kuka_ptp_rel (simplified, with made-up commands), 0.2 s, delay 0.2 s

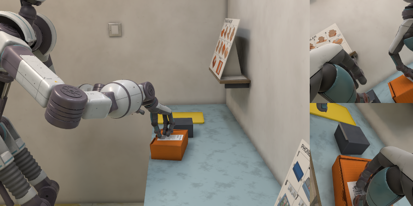R joints 77 46 -76 109 47 -50 27, 681 -72 848, 5 1 -100, 76 65 4, 18, tips 21 39 154, 30 78 155, 6 77 155. L joints 18 37 -30 132 -27 -40 55, 600 105 923, 69 -17 -70, -68 16 -71, 20, tips 22 -37 153, 30 -78 155, 6 -78 154. Torso joints 495. Base. Camera 604 -1655 1388, 3 97 -24, 100 -4 -3

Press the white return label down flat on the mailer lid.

R: PTP_REL {A1 0.80, A2 2.94, A3 1.22, A4 3.81, A5 1.98, A6 -1.66, A7 0.01}
R: GRIP(20.6)
R: SET_thumb({thumb_x -1.9, thumb_y 2.2, thumb_z -1.5})
L: PTP_REL {A1 0.06, A2 -0.03, A3 -0.04, A4 -0.17, A5 0.05, A6 0.06, A7 0.01}
L: GRIP(20.1)
